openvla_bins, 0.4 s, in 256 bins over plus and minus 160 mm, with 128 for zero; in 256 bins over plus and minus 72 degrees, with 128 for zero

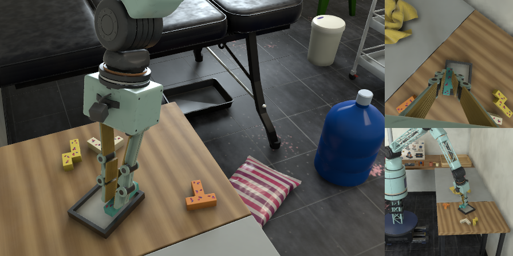R -155 130 803, -15 90 42, -84 -34 42, 20. Camera 1487, -1 -76 -65

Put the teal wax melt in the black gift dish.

127 132 129 128 128 128 20
